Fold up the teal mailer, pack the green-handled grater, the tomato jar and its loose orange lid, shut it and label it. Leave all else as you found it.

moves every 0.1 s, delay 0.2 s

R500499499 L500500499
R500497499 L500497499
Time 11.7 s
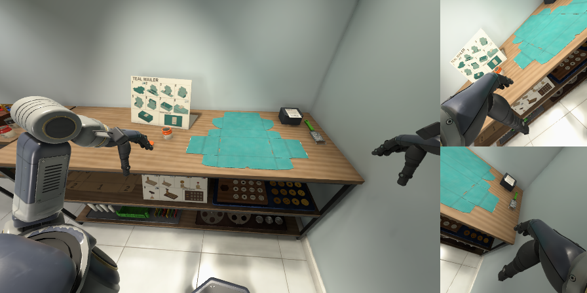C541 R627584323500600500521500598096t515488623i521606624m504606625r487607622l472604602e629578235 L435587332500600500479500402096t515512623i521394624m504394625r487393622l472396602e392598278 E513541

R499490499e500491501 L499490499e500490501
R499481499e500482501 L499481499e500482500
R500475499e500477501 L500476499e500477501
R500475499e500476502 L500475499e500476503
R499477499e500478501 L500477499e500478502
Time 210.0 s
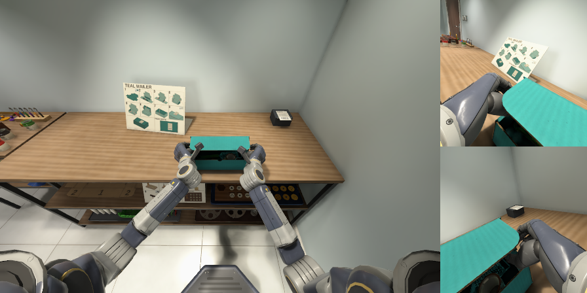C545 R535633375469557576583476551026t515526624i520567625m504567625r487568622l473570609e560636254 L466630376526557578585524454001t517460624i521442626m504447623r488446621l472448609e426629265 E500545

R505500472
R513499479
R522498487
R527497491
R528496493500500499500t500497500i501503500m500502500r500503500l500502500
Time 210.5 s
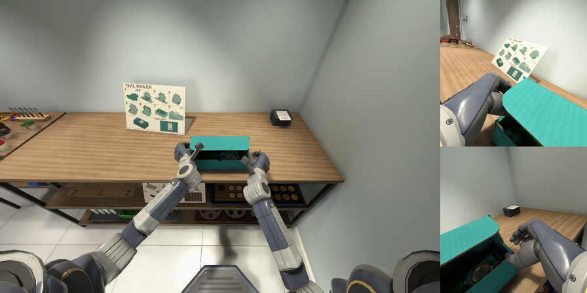C545 R540633362469557576583476551026t515526624i520567625m504567625r487568622l473570609e557638238 L466630376526557578585524454001t517460624i521442626m504447623r488446621l472448609e427629266 E500545

R519491497497499495500t500489500i501511500m500511500r500511500l500510500
R506485501493497489500t500481500i500519500m500515500r500518500l500519500
R499481503490495486500t500483500m500516500l500515500
R497481504490495486500i500510500m500511500r500510500
R498481504490495486500l500502500
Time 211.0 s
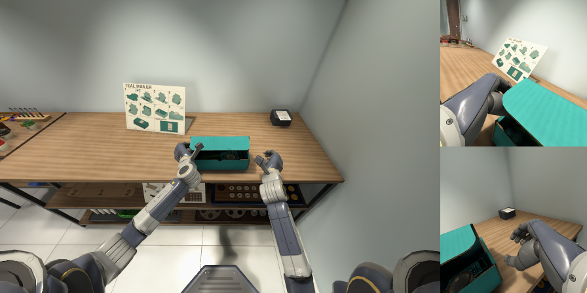C545 R549629360472563573579472554044t515517625i521577625m504576625r487577622l473580610e556638238 L465630376526557578585524454001t517460624i521442626m504447623r488446621l472448609e426629266 E500545

R498481503490495485500
R498481503491495485500l500501500
R498482504491495486500
R497482504490495486500
R498481504490495486500
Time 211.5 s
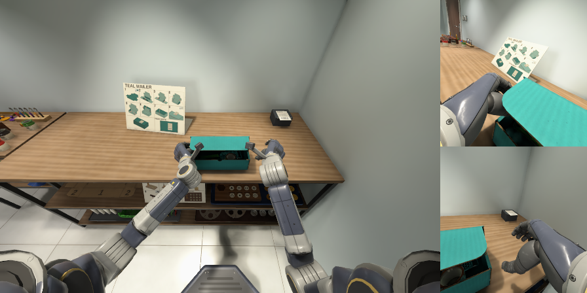C545 R549620362487581557564463567066t515507624i521587625m504587625r487587622l473589609e562636255 L466630376526557578585524454001t517460624i521442626m504447623r488446621l472448609e426629265 E500545

R498482504491495486500e509484535
R497482503491495486500
R496482504490495487500
R493484505489493488500
R488487508489491493500
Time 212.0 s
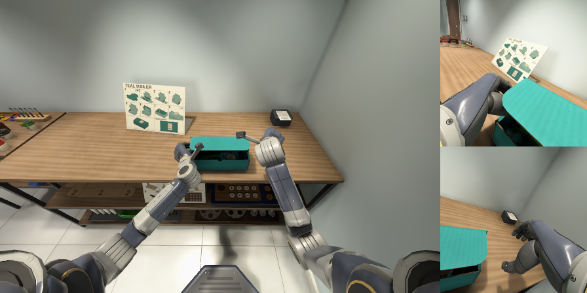C545 R548611364506591541547461579066t515506624i521587625m504587625r487587622l473589609e566629274 L466630376526557578585524454001t517460624i521442626m504447623r488446621l472448609e426629265 E500545

R482491510488490499500
R479493511487489502500
R478494511487488503500
R477495511487488504500
R477495511487489504500
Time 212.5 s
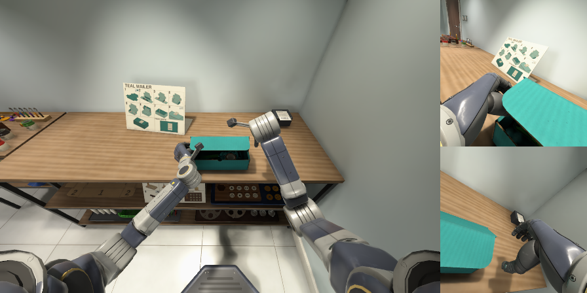C545 R539605368509598519526479594066t515506624i521587625m504587625r487587622l473589609e563614294 L466630376526557578585524454001t517460624i521442626m504447623r488446621l472448609e426629265 E500545

R477494511487489503500
R477494511487489503500
R471498510489490503500
R462503508492492503500
R455508504496496502500
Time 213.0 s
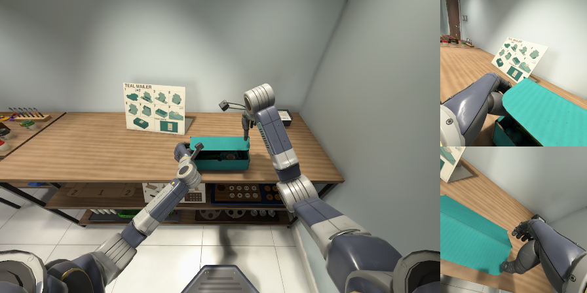C545 R527602373502600496507503600066t515506624i521587625m504587625r487587622l473589609e558603303 L466630375526557578585524454001t517460624i521442626m504447623r488446621l472448609e426629265 E500545

R453511500499499501500
R468508499
R488502499
hold
hold
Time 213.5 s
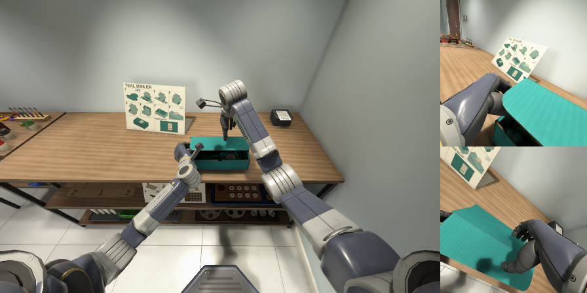C545 R506606375500599488500512599066t515506624i521587625m504587625r487587622l473589609e546597306 L466630375527557578585524454001t517460624i521442626m504447623r488446621l472448609e427629265 E500545

hold
R501507498t500502500i500498500m500498500r500498500l500499500
R501515497499500500500t500504500i500497500m500499500l500498500 Lt495492497i499510497r500501500
R500518497t500502500i500498500m500498500e504507497 Lt498497499i500503499r500501500
R500517498499500500500t500506500i500496500m500498500 Lt500501500i500499500m500499500r500499500l500499500
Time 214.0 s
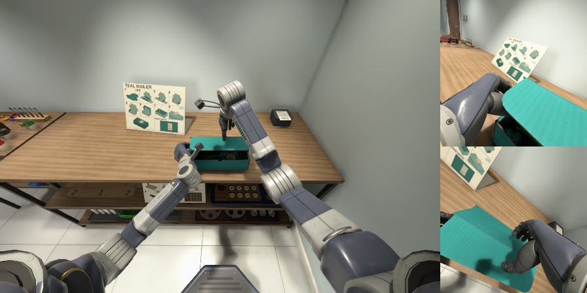C545 R505609375500599488500512599064t515507624i521586625m504587625r487586622l473588609e546600305 L466630375527557578585524454001t517460624i521442626m504447623r488446621l472448609e427629265 E500545

R501510498t500499500i500501500m500499500 L500501499t500502500i500498500m500497500r500497500l500497500
Ri500501500 Lt500504500i500497500m500496500r500495500l500496500
Rt500499500 Lt500504500i500496500m500495500r500495500l500495500
L500499499t499513499i500491499m500489501r500489500l500488500
Lt498513499i500493499l500490500
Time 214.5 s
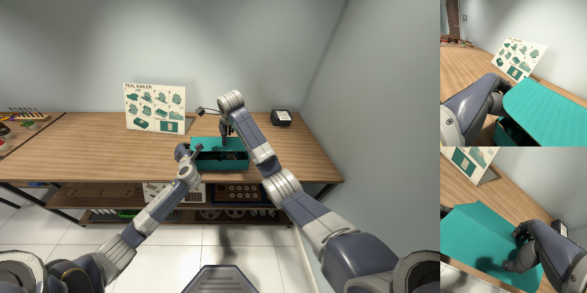C545 R505614374500599487500513599061t515509624i521584625m504585625r487585622l473587609e548601304 L466631375527557578585524453006t517463625i521440626m504444623r488444621l472445609e427630265 E500545

Lt498513499i500496499m500493501
L501499498t498508500m500497501r500497501l500494500
L501499496
L500500486
L499501474t500499500
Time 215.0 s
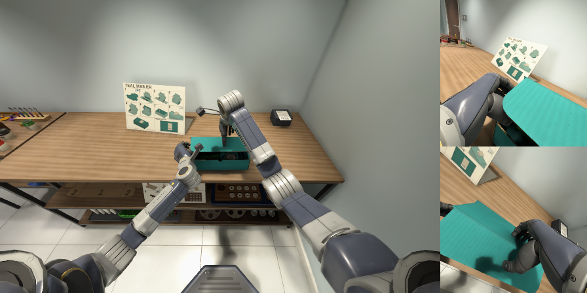C545 R505614374500599487500513599062t515508624i521585625m504585625r487585622l473587609e548601304 L466631375527557578585524453031t514479624i521432625m504433625r488433622l472432609e427630264 E500545

L497502469t501496500
L495501471t501495500e513511463
L486500479e513508466
R500500499501500500500t500504500i500496500m500496500r500496500l500496500 L476498487t501497500e516507468
R500503498507500500500t500507500m500498500r500494500l500494500 L472497491e522506471
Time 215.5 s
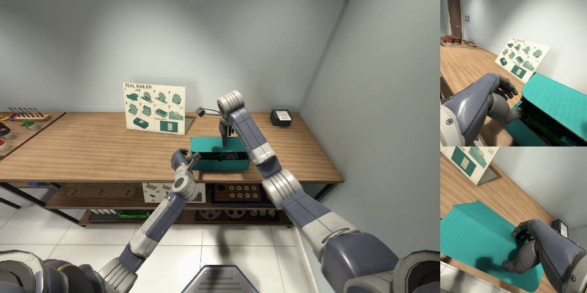C545 R505614374500599487500513599062t515508624i521585625m504585625r487585622l473587609e548602304 L464632363527557578585524453029t514476624i521432625m504433625r488432622l472430609e432635249 E500545

R500506496513500500500t500508500i500496500 L473496492499501501500e529504476
R501508494516500499500 L481492495496504505500e494499498
R501510494517500500500t501507500i500496500m500497500r500497500l499498500 L490489497492506509500e458492519
R500510496516500500500t500506500r500496500l499497500 L495489498489508510500
R500510497516500500500t500506500i500495500m500497500r500499499 L496488499489508510500
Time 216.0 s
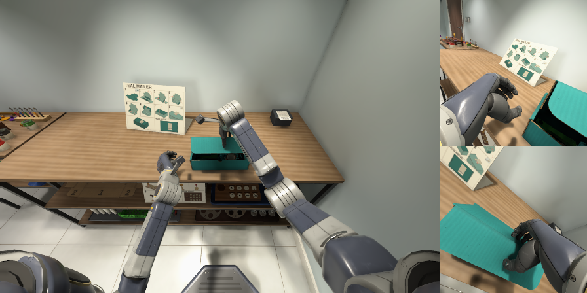C545 R505616374500600503500497600055t515513624i521582625m504584625r487580622l473581609e550609299 L451629359527560575583525450026t515474624i521432625m504433625r488432622l472430609e439637237 E500545

R501510497517500500500t501507499m500497500r500499499l500497500 L497487499489508511500
R501510497517500500500t501507499i500497500m500497500r500499500 L497488499489508511500
R501510498517500500500t501507499i500496500m500497500r500499500l500497500 L497488499489509511500
R501510498517500500500 L497488499489509511500
R501509499518500500500r500499500 L497488499489508511500
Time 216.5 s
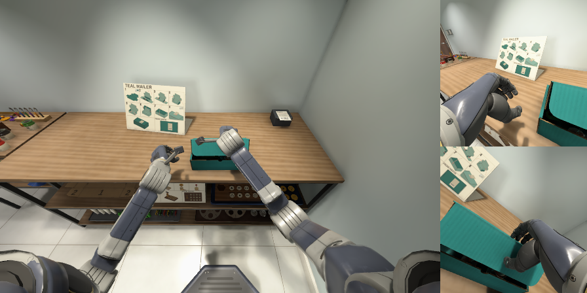C545 R505620374500594534500466594047t515517624i521578625m504579625r487577621l472577609e556622286 L449624358523579557569528433026t515474624i521432625m504433625r488432622l472430609e418630252 E500545

R501509499518500500500 L497488499489508511500
R500512496515500500500t500502500 L497488499489508511500e481474527
R500514494512500500500 L497489499489508511500
R501517493511500500500r500499500 L497489499489508511500
R501517492510500500500 L498489499489509511500
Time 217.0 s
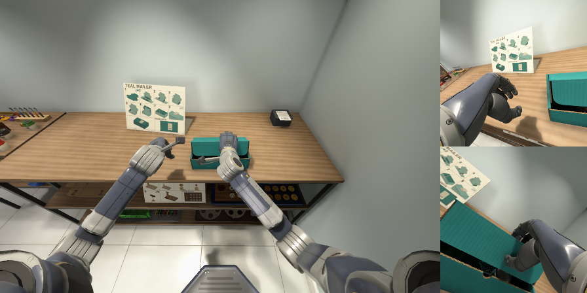C545 R505624374499579561500439579042t515520624i521576625m504578625r487576621l472575609e559631271 L447618356513593535551525417026t515474624i521432625m504433625r488432622l472430609e406617267 E500545

R500512495506500499500t501504500i500495499m500497499l500498500 L498488499490509511500
Rl500497500 L498489499491508510500
L499493500494504506500
Rm500498500r500499500
hold
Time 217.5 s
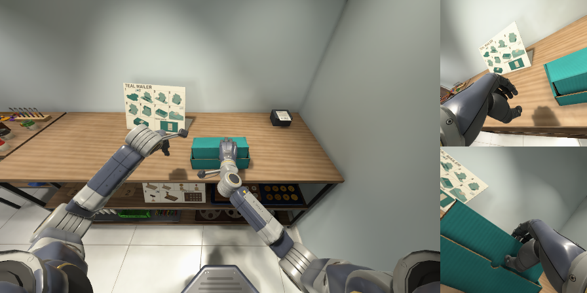C545 R505630371500570571499429570041t515520624i521576625m504576625r487576622l472573609e559635262 L444612355496599514531515406026t515474624i521432625m504433625r488432622l472430609e401603280 E500545

hold
hold
hold
L500500498
hold
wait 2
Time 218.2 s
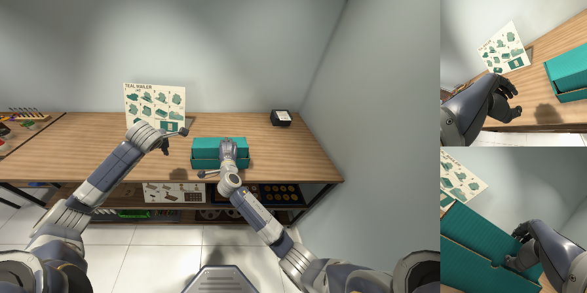C545 R505630371500570571499429570041t515520624i521575625m504576625r487575622l472573609e559635262 L444613355496599513531514406026t515474624i521432625m504433625r488432622l472430609e401603280 E500545

R500501501497499501500t500502500i500498500m500499500
R500502502493499501500t500501500i500500501m500499500
R500503500491499500500t500499500i500502500m500502500r500502500l500502500
R500504496489500500500t500498500i500503500m500503500r500503500l500503500
R500507492487500500500t500496500i500504500m500504500r500505500l500505500
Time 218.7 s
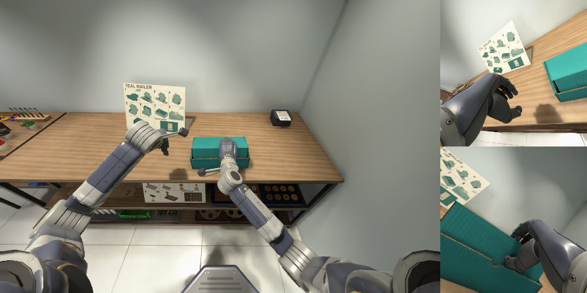C545 R505631372499575566499434575043t515518624i521577626m504577625r487575622l472573609e559634263 L444613355496599514531514406026t515474624i521432625m504433625r488432622l472430609e401604280 E500545

R500509490487500500500t500491500i500507500m500508500r500508500l500512500
R500511489486500500500t500490500i500508500m500509500r500510500l501511500
R500512489486500500500i500507500m500508500r500506500
R500513491487499499500i500504500e502496511
R501513494489499499500l500501500
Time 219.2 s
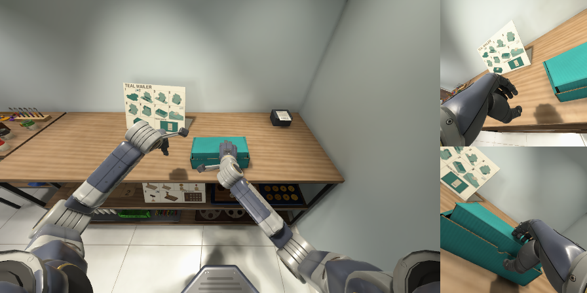C545 R505636366499589546499454589064t515510624i521588625m504589625r487586622l473586609e558633267 L444613355496599513531514406026t515474624i521432625m504433625r488432622l472430609e401604279 E500545

R501511497493500500500i500499500m500498500l499502500
R501508498i499498500m500496500
Ri499497500m500494500
Ri500496500m500493500
R501501499m500493500
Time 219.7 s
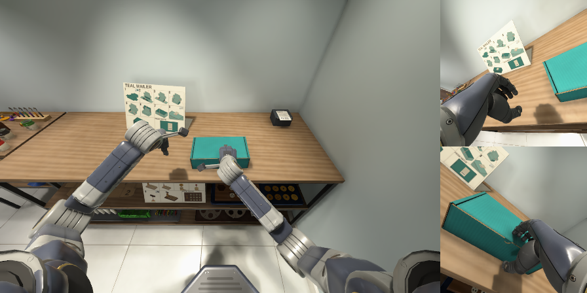C545 R505641364499594535498465594070t515507624i521591625m504593625r487587622l472588609e559631270 L444612355496599513531514406026t515474624i521432625m504433625r488432622l472430609e401603279 E500545

Ri500497500m500492500
hold
Ri500499500m500493500
R501497499
R501480499i500501500m500493500
R500460498i500499500
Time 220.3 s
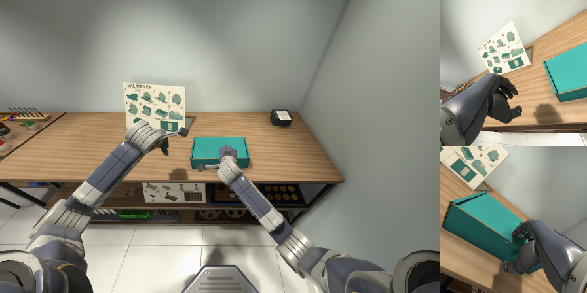C545 R505641364499594535498465594066t515507624i521587625m504589625r487587622l472589609e559632270 L444612355496599513531514406026t515474624i521432625m504433625r488432622l472430609e401603280 E500545

R500451493m500501500
R501456488i500499500m500503500
R500474490
R501491496m500502500
hold
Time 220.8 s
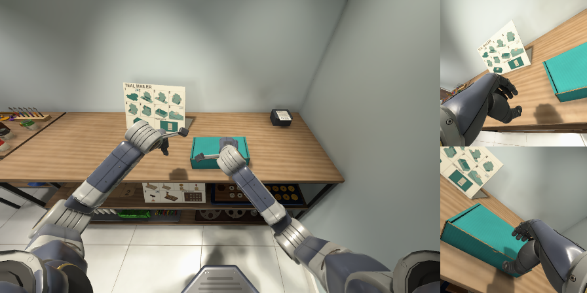C545 R505623361499594534498466594063t515507624i521586625m504584625r487587622l472588609e557628277 L444612355496599513531514406026t515474624i521432625m504433625r488432622l472430609e401603279 E500545

Rm500501500
hold
hold
B501497501
B504490505
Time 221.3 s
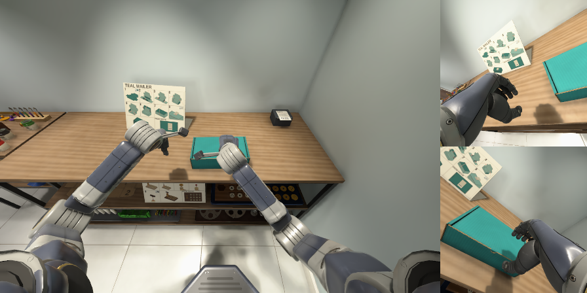C545 R505621360499594534498466594064t515507624i521586625m504586625r487587622l472588609e557627278 L444612355496599513531514406026t515474624i521432625m504433625r488432622l472430609e401603279 E500545

B509479509
B513467514
B517458518
B520451521
B522445523
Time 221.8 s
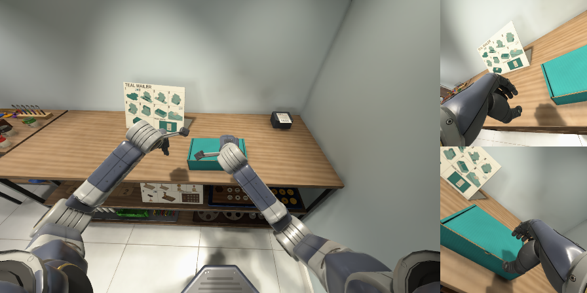C544 R506621361500594534498466594064t515507624i521586625m504586625r487587622l472588609e557627277 L445613355496599513531514406026t515474624i521432625m504433625r488432622l472430609e401603280 E500545

B524442524
B525442525
B524443525
B522446523
B519452520
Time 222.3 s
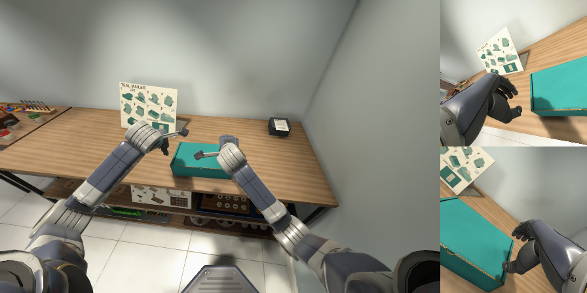C545 R505621361499594534498466594064t515507624i521586625m504586625r487587622l472588609e554627276 L444612355496599513531514406026t515474624i521432625m504433625r488432622l472430609e398603279 E500545

B516460517
B513469514
B509479510
B504490504
hold
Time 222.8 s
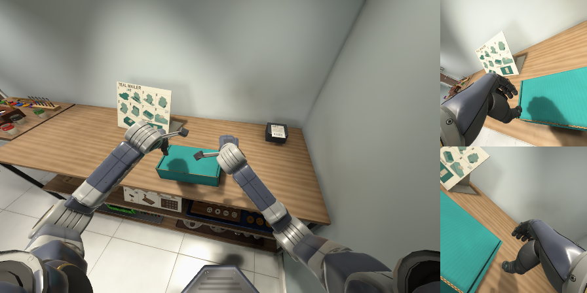C545 R505621360499594534498466594064t515507624i521586625m504586625r487587622l472588609e555627277 L444612355495599513531514406026t515474624i521432625m504433625r488432622l472430609e399603279 E500545

hold
hold
hold
hold
hold
